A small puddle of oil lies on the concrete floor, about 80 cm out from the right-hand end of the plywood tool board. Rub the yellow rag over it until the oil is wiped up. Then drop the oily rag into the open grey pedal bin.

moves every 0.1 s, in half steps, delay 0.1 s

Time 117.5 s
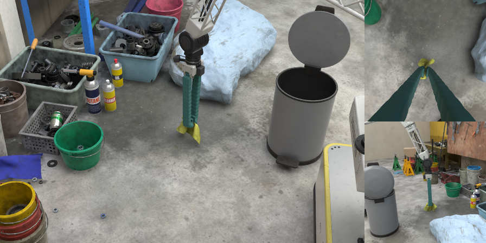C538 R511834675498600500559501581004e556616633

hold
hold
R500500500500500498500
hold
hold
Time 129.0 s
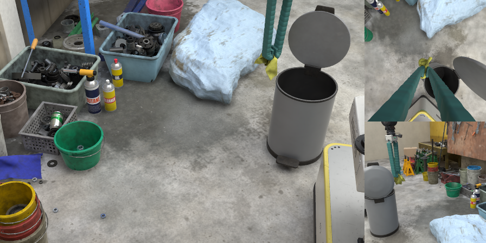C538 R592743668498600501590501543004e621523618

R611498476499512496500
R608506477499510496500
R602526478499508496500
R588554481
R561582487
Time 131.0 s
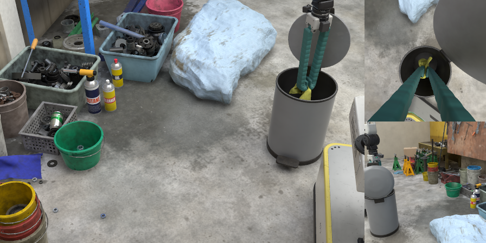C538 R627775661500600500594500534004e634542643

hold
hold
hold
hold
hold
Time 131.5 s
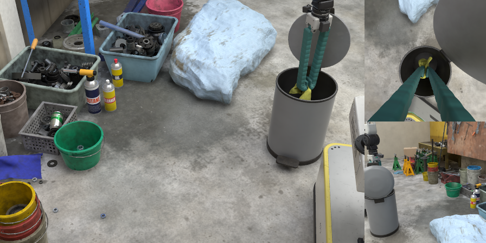C538 R627775661500600500594500534004e634542643

hold
R500500500500500500540
R500502500500500500540
R500502500500500500540
R500500500500500500540
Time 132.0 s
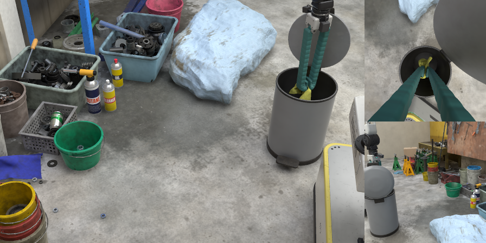C538 R627776661500600500594500534004e634542644

R500498500500500500540
R500500500500500500540
R500500500500500500540
R500500500500500500540
R500498500500500500540
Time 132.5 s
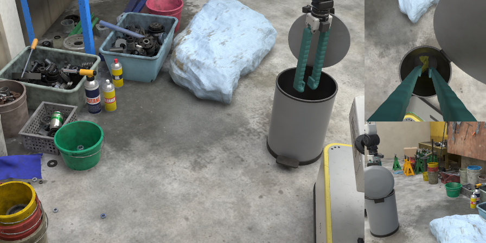C538 R627776661500600500594500534039e634543644

R500496500500500500540
R500478498500500500540
R499454494500500500540
R496424489
R495404487
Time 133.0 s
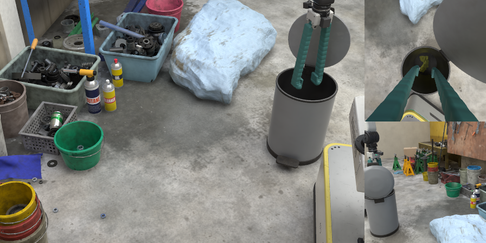C538 R627769661500600501594500534065e635538640

R495396485
R493400487
R494416489
R496436491
R499466494
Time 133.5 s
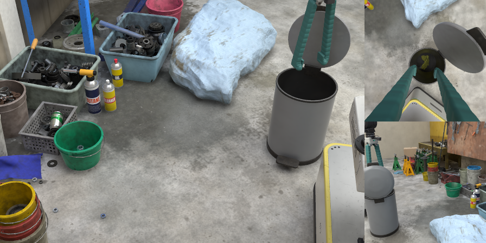C538 R625743657500600501594500534085e641515618

hold
hold
hold
hold
hold
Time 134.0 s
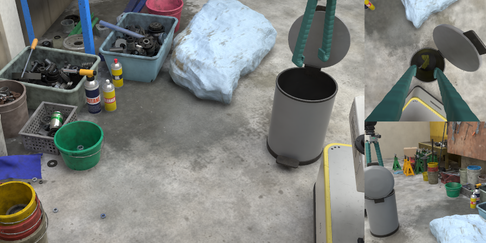C538 R625741657500600500594500534085e641514617

hold
hold
hold
hold
hold
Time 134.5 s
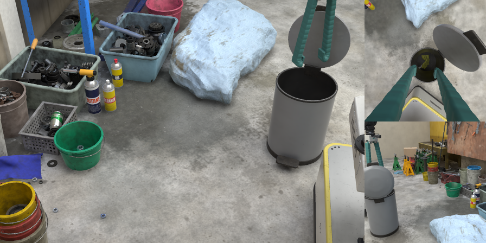C538 R625741657500600500594500534085e641514617

hold
hold
hold
hold
hold
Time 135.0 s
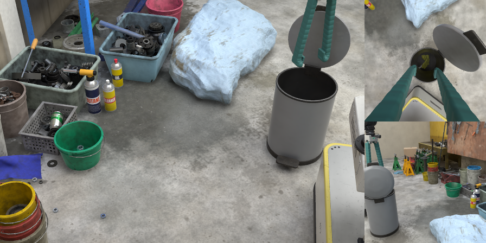C538 R625741657500600500594500534085e641514617

hold
hold
hold
hold
hold
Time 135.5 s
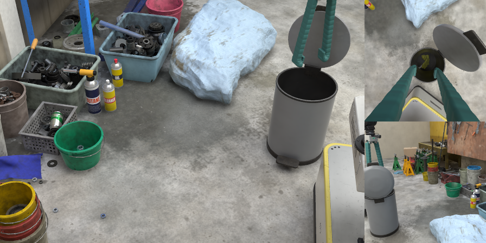C538 R625741657500600500594500534085e641514617

done
